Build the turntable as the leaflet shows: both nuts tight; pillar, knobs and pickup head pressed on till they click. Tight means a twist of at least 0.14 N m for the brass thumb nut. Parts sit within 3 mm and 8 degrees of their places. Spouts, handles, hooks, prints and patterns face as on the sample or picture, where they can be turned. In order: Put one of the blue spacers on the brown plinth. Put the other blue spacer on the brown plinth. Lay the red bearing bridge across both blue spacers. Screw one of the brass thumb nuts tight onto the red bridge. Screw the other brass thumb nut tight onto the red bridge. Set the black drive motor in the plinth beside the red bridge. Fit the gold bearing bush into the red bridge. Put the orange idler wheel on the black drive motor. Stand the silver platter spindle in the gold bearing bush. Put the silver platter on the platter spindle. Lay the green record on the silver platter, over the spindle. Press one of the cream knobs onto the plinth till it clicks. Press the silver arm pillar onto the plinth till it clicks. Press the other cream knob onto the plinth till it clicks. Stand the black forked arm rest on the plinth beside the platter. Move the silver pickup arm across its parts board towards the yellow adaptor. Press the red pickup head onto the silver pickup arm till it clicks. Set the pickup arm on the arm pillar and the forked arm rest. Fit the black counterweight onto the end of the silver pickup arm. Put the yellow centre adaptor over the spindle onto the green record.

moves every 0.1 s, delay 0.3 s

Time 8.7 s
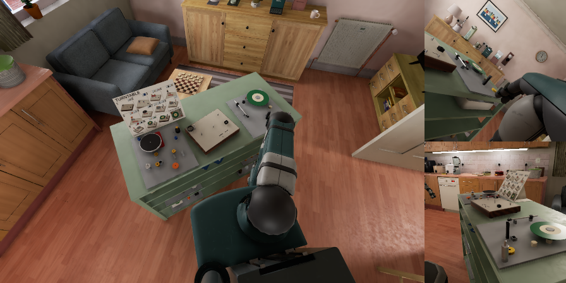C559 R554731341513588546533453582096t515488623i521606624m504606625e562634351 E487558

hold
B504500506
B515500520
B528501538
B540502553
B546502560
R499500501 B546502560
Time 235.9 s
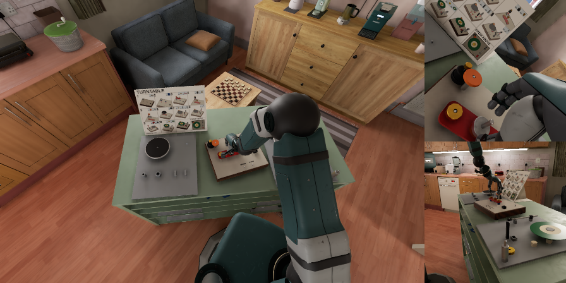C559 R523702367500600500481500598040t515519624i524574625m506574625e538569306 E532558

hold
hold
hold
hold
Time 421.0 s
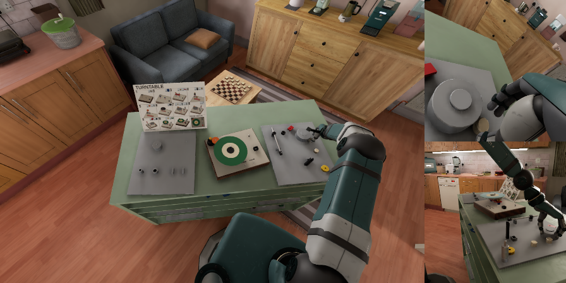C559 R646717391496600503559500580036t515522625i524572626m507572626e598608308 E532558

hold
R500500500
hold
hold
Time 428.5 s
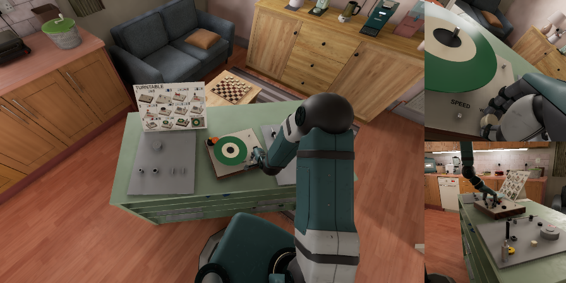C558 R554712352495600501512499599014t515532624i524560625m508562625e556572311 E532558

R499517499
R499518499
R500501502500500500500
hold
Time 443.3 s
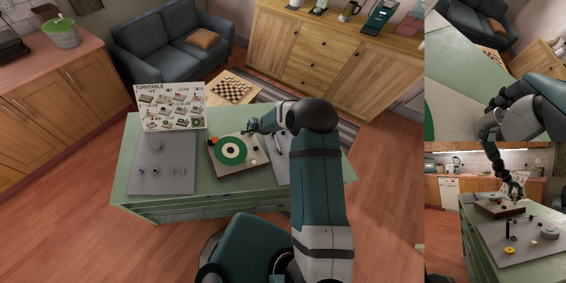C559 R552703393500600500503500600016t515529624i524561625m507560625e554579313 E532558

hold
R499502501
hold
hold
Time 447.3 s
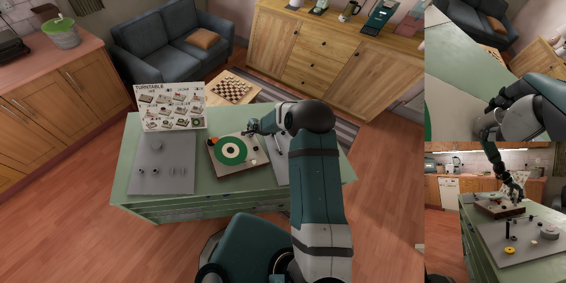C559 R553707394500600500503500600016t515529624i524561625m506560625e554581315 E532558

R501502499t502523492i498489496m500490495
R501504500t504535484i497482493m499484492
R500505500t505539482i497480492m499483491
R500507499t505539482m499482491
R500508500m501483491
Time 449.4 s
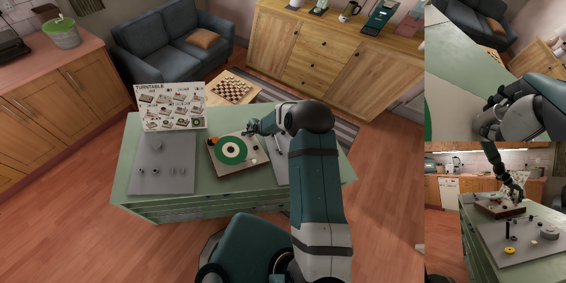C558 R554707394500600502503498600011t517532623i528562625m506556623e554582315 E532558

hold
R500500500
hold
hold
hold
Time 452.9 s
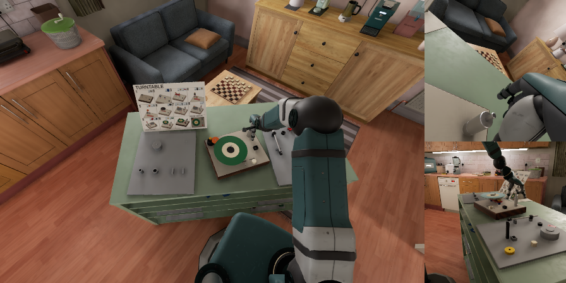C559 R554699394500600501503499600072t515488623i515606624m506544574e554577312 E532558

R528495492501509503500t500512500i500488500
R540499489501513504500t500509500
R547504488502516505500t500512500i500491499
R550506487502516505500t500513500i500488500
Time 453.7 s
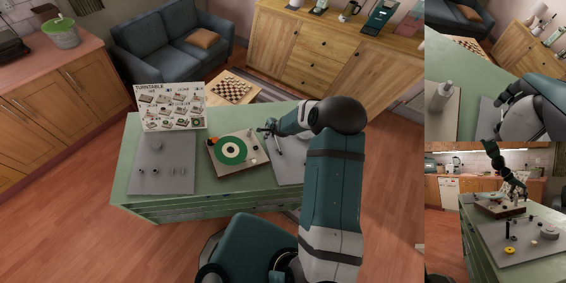C559 R577700388492600505531498595035t515513625i515581625m506544574e568575309 E532558

R551508486503516504500t500502500i500498500m500500501
R550508486503516505500t501510498i501489498m500500499
R551509486503516505500t499495501i498506501m500500501
R551509486503516504500i499505501
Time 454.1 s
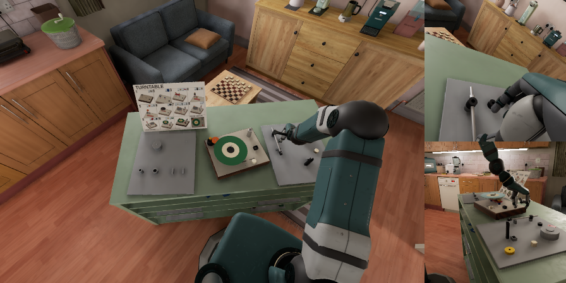C559 R598703382487598512554497584015t516525623i516567624m506544573e579577308 E532558

R551510485504516504500
R550509486504516504500
R548510486504515504500
R547510487504514503500t500499500
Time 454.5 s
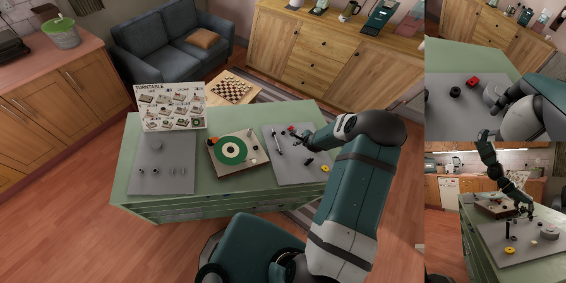C559 R617706378484597519571498570017t515524624i515569625m506544574e587581306 E532558

R542510488503512503500
R534510490503510502500
R525509494503507501500
R515509497502504501500
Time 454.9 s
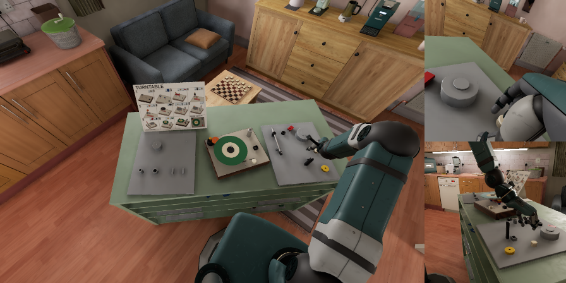C559 R639711372483594530586499550021t515522624i515572625m506544574e599588302 E532558

R508506499501502501500
R503504498500501500500
hold
hold
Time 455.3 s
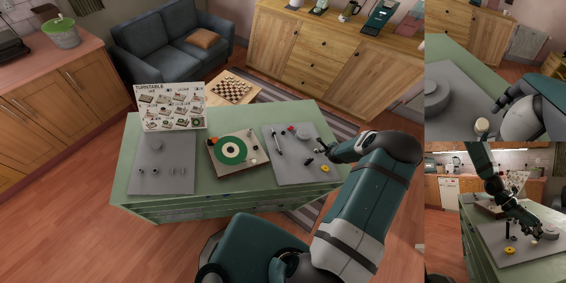C559 R648715371484593534591500542022t515521624i515572625m506544574e602593301 E532558

R500500501
R500506503
R498513505500499500500
R498515505
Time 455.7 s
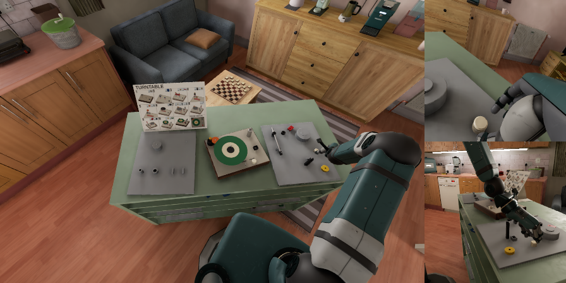C559 R649716370484593534591500542022t515521624i515572625m506544574e603594301 E532558

R498511504500499500500
hold
R500501501
hold
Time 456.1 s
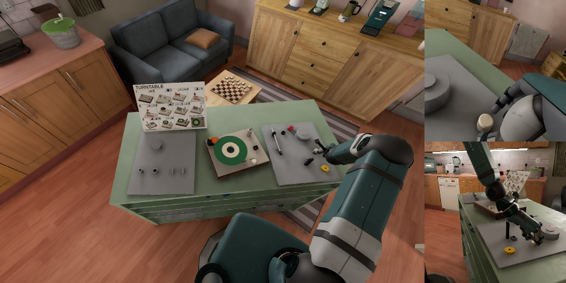C559 R648721372484593534590500543022t515521624i515572625m506544574e603599302 E532558

hold
Rt500505500i500495500
hold
Ri500495500
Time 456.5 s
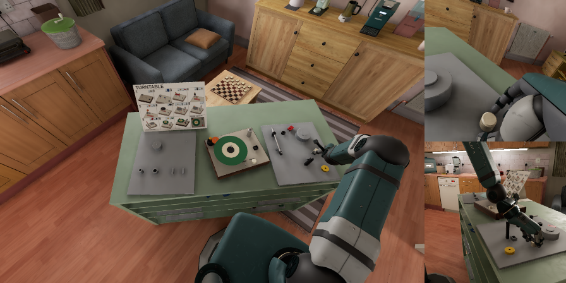C559 R648721372484593534590500543022t515521624i515572625m506544574e603599302 E532558

Rt500504500i500495500
Rt500503500i500495500
Rt500503500i500494500
Rt500504500i500494500
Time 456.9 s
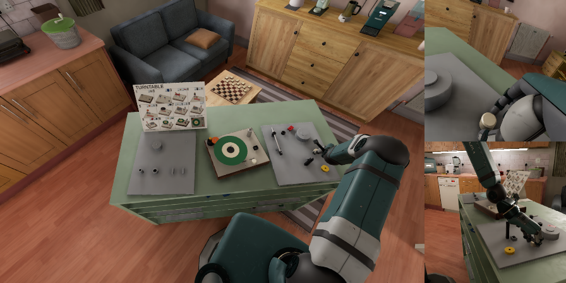C559 R648721372484593534590500543015t515526624i515567626m506544574e603599302 E532558

Rt500503500i500496499
Rt501508498i501492497m500500498
Rt501513496i502488495m500500497
R499499499
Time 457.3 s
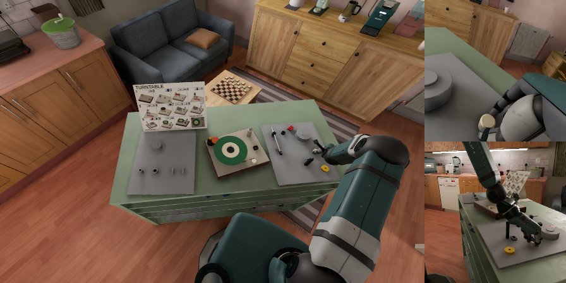C559 R648721372484593534590500543011t515528625i515563626m506544574e603599302 E532558

R495491498t501514496i502487496m500500497
R488484497500499500500m500500497
R474483494500497500500m500500497
R461485491500495500500
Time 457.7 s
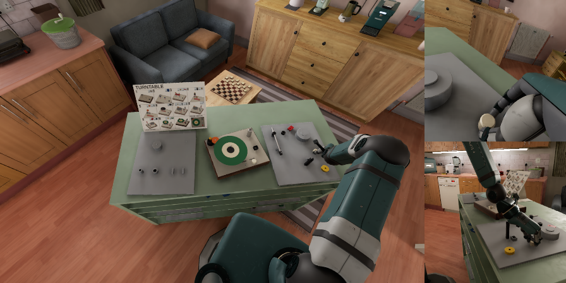C559 R647720372484593534590500543009t515529624i515562625m506544571e603597302 E532558

R454488489500494500500m500500497
R451489489500494500500
R451490488500493500500
R450491489500493500500m500500497
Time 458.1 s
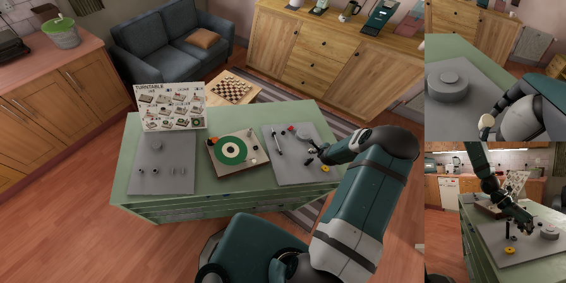C559 R632713368482593533587500549009t515529624i515562625m506544568e597587303 E532558

R449492489499493501500
R449492489499492501500
R450492489500492500500m500501498
R450492490500491500500
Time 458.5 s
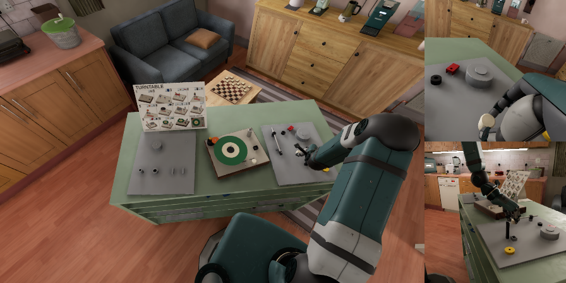C559 R611709363479593531582500557009t515529624i515562625m506544564e588578304 E532558

R449493490500491500500
R449493489500491501500
R449494489500490501500
R448494490500489500500
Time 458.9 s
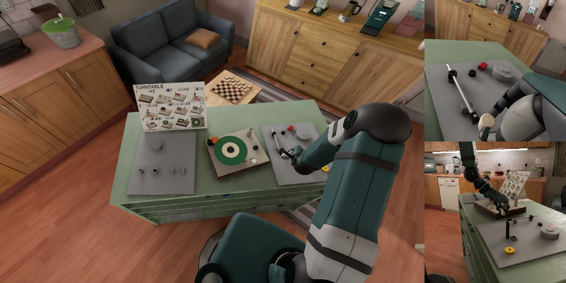C559 R590706357475593528574499568010t515529624i515562625m506545563e578572305 E532558

R448495490500489500500
R449496490500489501500
R450497490499489501500
R453499491500489500500
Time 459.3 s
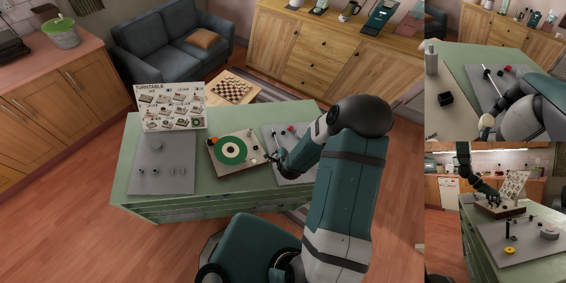C559 R569703352471593524562499578010t515529624i515562625m506545562e567568306 E532558

R459502493500490500500
R467505496500492500500
R477509498500495501500
R486510500500497501500
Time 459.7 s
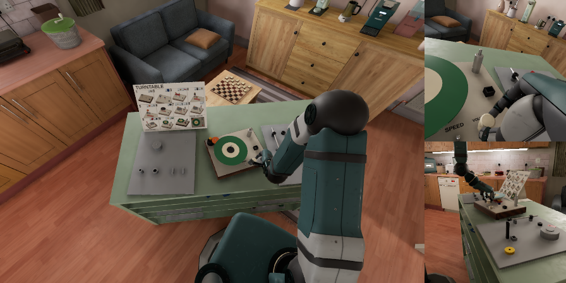C559 R552703349468593519550500586010t515529624i515562625m506545562e558567306 E532558

R494506501
hold
hold
hold
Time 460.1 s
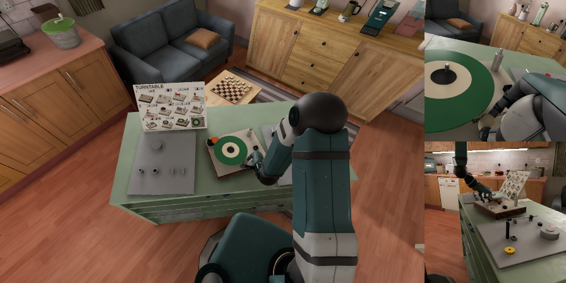C559 R543706348466593517544500590010t515529624i515562625m506545562e551571309 E532558

R501502500
R503504500
R503504500
R502504500500500500500
R501505500
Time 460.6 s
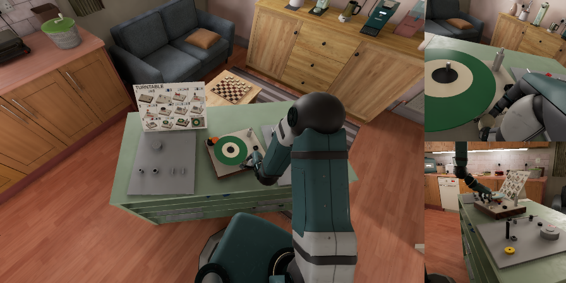C559 R543707348466593517545500590010t515529624i515562625m506545562e551572310 E532558

R500506500
R500505500
R500505500
R499504500
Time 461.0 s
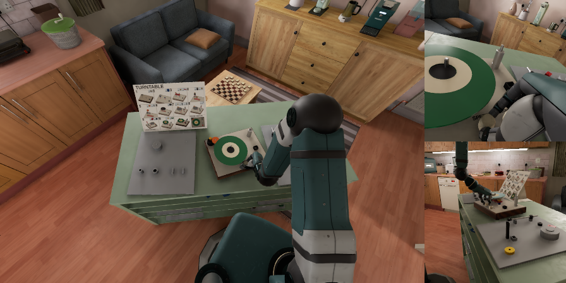C559 R544709348466593517545500589009t515529624i515562625m506545562e552574311 E532558

hold
hold
Rt501509498i501491498
Rt500503499i500497499
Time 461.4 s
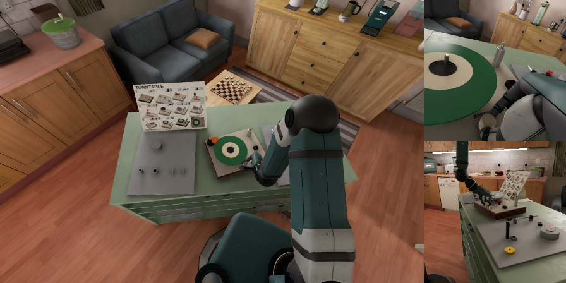C559 R544711348466593517545500590009t514529624i515562625m506545562e551575312 E532558

R500501499t500499500i500501500
Rt500496500i500503500
Rt500495500i500503500
R500500500
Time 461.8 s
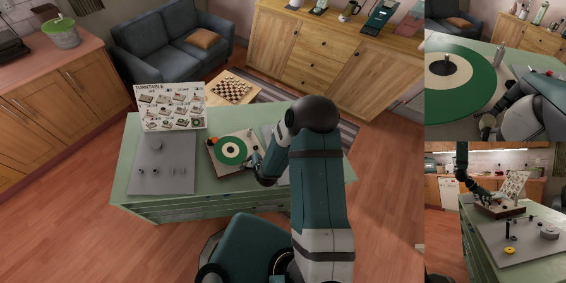C559 R544711348466593517545500590011t514529624i515564626m506545562e551575312 E532558

Rt500499500
Rt501500500i500502499m500499504
R500498500i500502500m500498507
R500492500m500499508
R500487500m500498505
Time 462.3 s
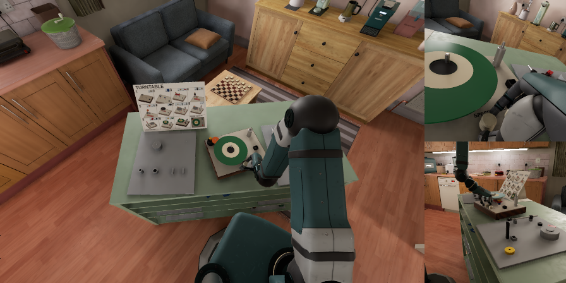C559 R544711348466593517545500590016t514525624i515567626m506545563e552575312 E532558

R498489500499499499500m500499504
R497495499499498499500m500500502
Rm500500502
Rm500501502
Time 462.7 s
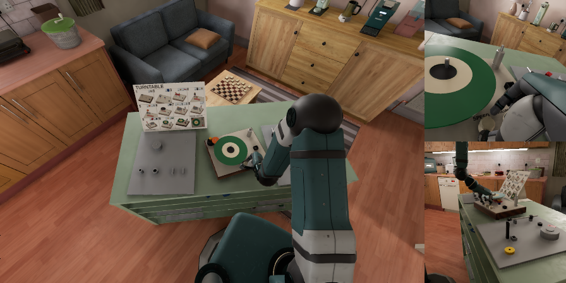C559 R544707348467593517544500590016t515525624i515569626m507543571e551571309 E532558

R500499500
hold
Rt500503501i500494500
hold
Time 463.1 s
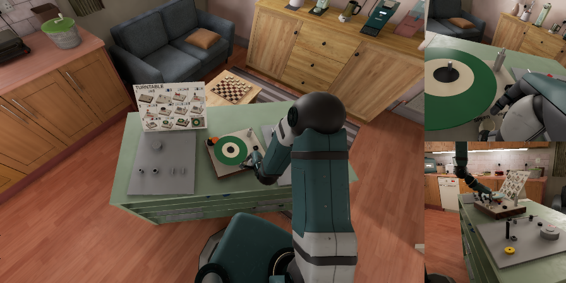C559 R543706348467593516543500590016t515525624i515569626m507543573e551571309 E532558

Rt500504501i500493500
Rt501505500i501493500
Rt501506500i501493500
Rt500506500i501493500
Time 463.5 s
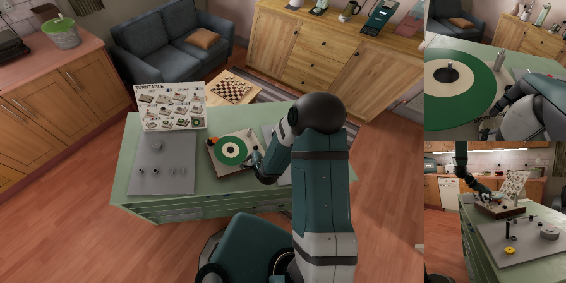C559 R543706348467593516543500590011t515528625i515564626m507543574e551571309 E532558

Rt500506500i501493500
Rt500506499i501493499
Rt500506499
Rt500505499
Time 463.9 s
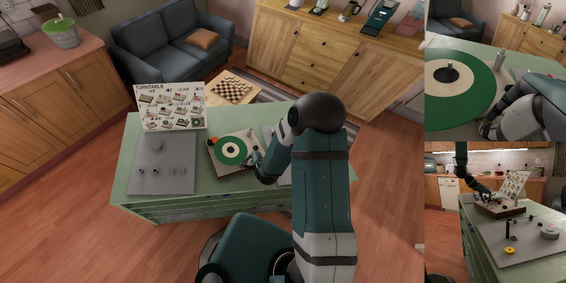C559 R543706348467593516543500590001t515533625i516557626m507543574e551571309 E532558

Rt500504500
Rt500504500
Rt500502500i500499500
Rt500504499i500495499m500500499
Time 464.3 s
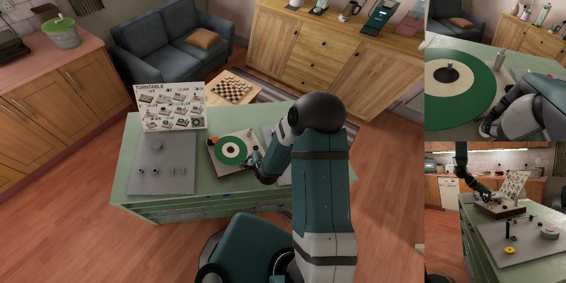C559 R543706348467593516543500590000t515539624i517552625m507543574e551571309 E532558

Ri501494498m500500497
Rt500504498
Rm500500497
R500501500m500500497
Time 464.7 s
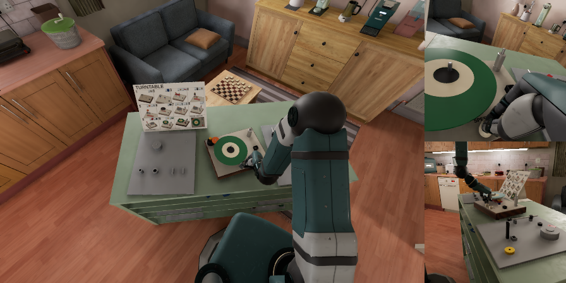C559 R543706348467593516543500590000t515540625i517551626m507543573e551571309 E532558

R500502500
R500504500
R500505500
R500505500
R500507499t501507498i501493498
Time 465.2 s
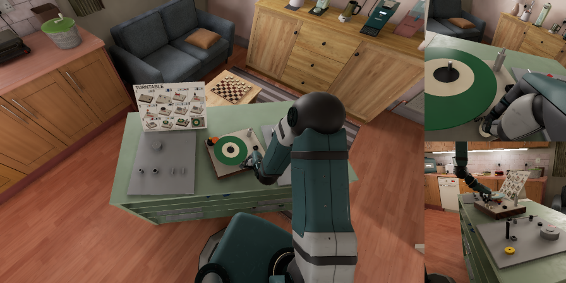C559 R543707348467593516543500590000t515540624i517551625m507544569e551572309 E532558

R500508499t501508498m500500501
R500510499
R500512499m500500502
R500514499
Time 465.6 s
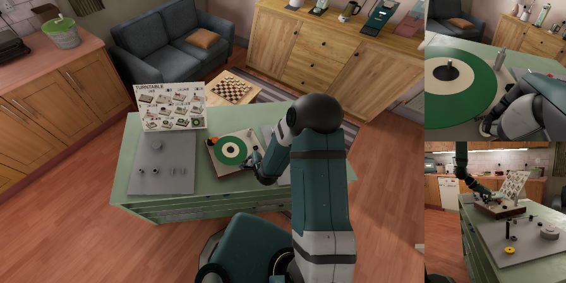C558 R543708348467593516543499590000t515539624i517550625m507543569e551573310 E532558

R499516499t501511497i501493498
R499518499t501512496i501492497
R500501502500500500500t501513496i501491497m500500499
Rt501514495i501490496
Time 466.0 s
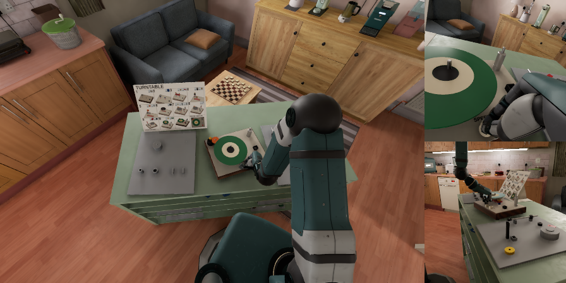C558 R543708349467593517543499590000t515538625i518548625m507543570e551573311 E532558

R500502502500500500500t501514495
Rt501510497i500496498
hold
Rm500500501
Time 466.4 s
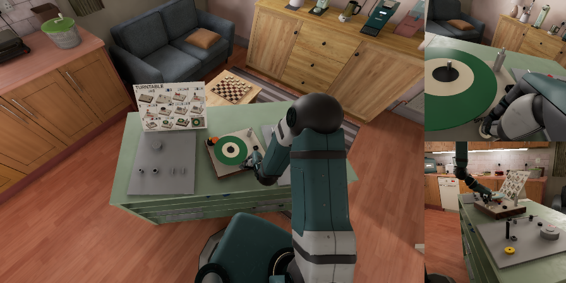C558 R543707348467593517543499590000t515538625i518547624m507543570e551572310 E532558

hold
Rt500506498i500499500m500500499
hold
Rt500505498i501500500
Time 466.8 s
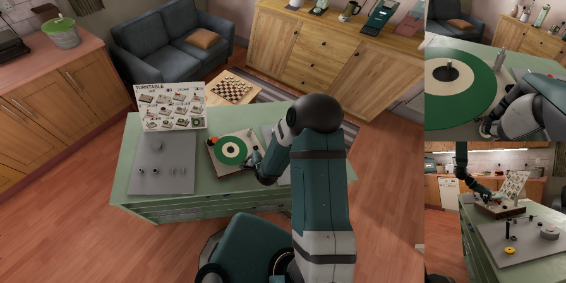C558 R543708349467593517543499590000t515538625i517548624m507543570e551572310 E532558

Rt500508497i501496498
Rm500500501
hold
Rt500505499i500501500
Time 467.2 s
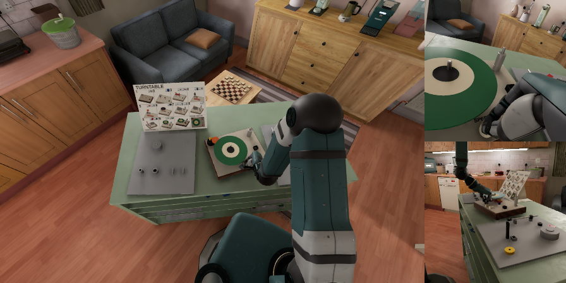C558 R543708349467593517543499590000t515538624i518548625m507543569e551573310 E532558

Rt500505498m500500499
hold
Rt501508497i501498499
Rt500509497i501497498
Ri501496498m500500501
Rt500506497i500501499m500500502
Rt500499499i499510501m500500504
Rt500494500i498516502m500500505
Rt500493500i498518501
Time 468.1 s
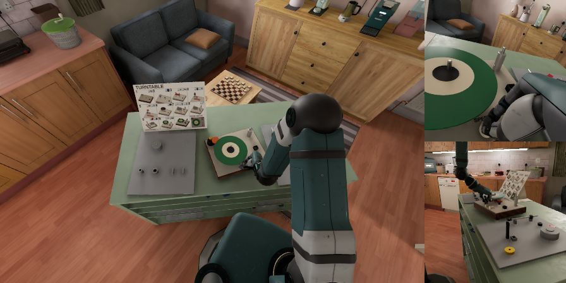C558 R543708349467593517543499590000t515537624i519547624m507543570e551573310 E532558

Rt500495500i498516501
R501501501i498512502
R509496501500499497500t500501501i498504501
R519489500501498494500i499498501
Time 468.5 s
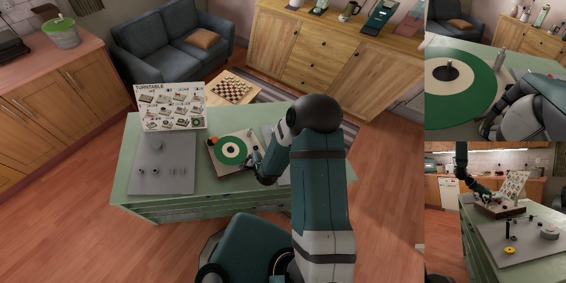C558 R543708349467593517543499590006t515531624i517561625m507543574e551573310 E532558

R530488500501496489500t500502501i500496500
R538490501500494486500
R542492502499493484500
R544493503499492483500
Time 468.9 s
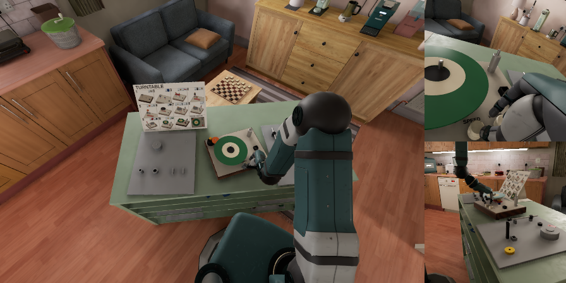C558 R551705349475595517540494592007t515531625i515564626m507543574e556569308 E532558

R544494502499492483500
R543494502499492483500
R542495503498492483500t501501500
R543496503497492483500
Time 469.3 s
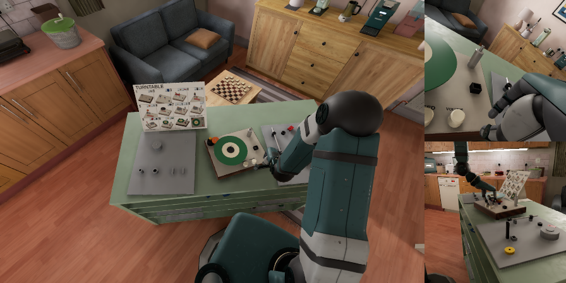C559 R570702350497599514527487596005t515532625i516562626m507543574e565566305 E532558

R543497502496492484500
R542497502496492484500t500501500
R542498502496492484500
R542499502496492484500
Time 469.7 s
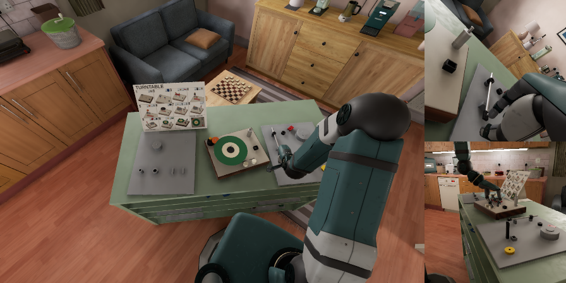C559 R588700351520597511511487598005t515533625i516562626m507543574e573565302 E532558

R542501502495492484500
R542502503494492485500
R538504502495494487500
R532507501496496490500
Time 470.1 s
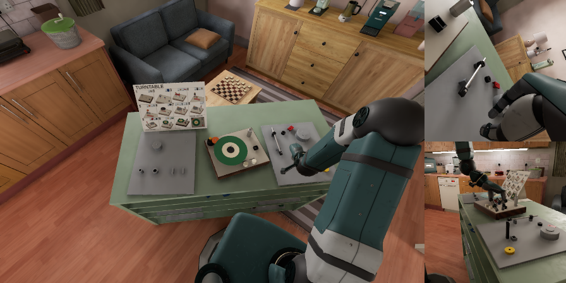C559 R607700352541591508496492600004t515534625i516562626m507543574e581567300 E532558

R523509501498498494500
R515510501499499497500
R508507500
hold
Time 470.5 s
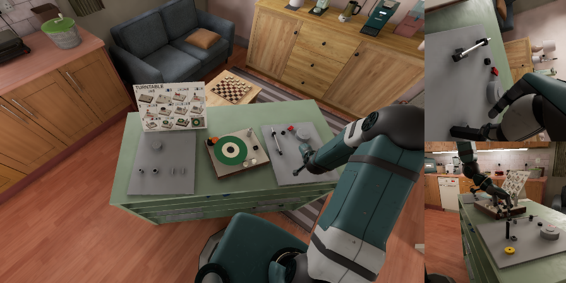C559 R621702353554584506489500599004t515534625i516562626m507543574e587571300 E532558

R500500499500500500500
R500499500
hold
R500500500t500495500i499504500
Ri499505500
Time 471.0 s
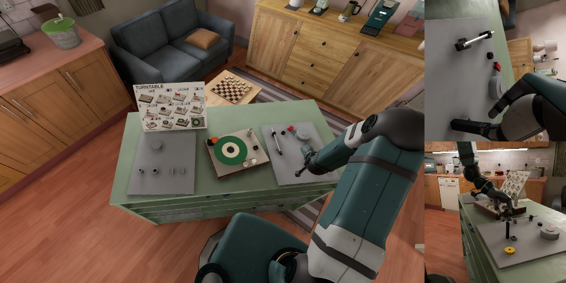C559 R623704353555583506489500599004t515534625i516562626m507543574e588573300 E532558

hold
hold
hold
R501500500500502502500
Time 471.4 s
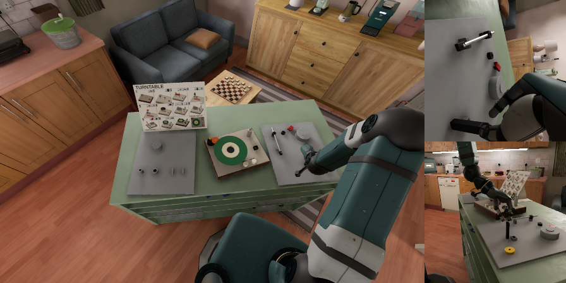C559 R623704353555583506489500599010t515530625i515566626m507543574e588573300 E532558

R503501501500505505500
R504501502501506506500
R503501501500506506500
R503501501500506507500
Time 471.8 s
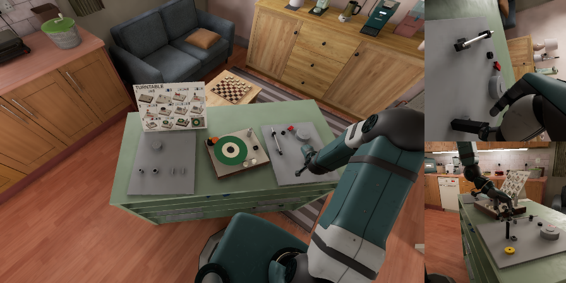C559 R623704353552585504492500600011t515529625i515567626m507543574e589573300 E532558

R504501501500507507500
R504502501500507507500
R504502501500507506500
R505504501500506506500
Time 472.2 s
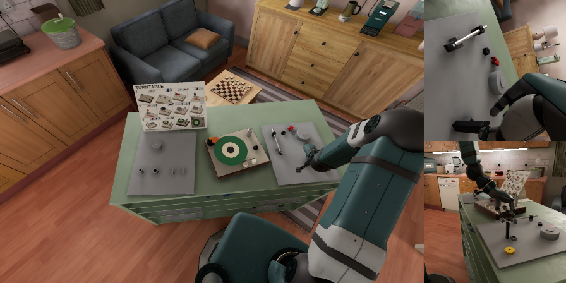C559 R625705353544590500502499600011t515529625i515567626m507543574e590573300 E532558

R506507500500506505500
R506510500500504503500
R505512500500502501500
R503508500
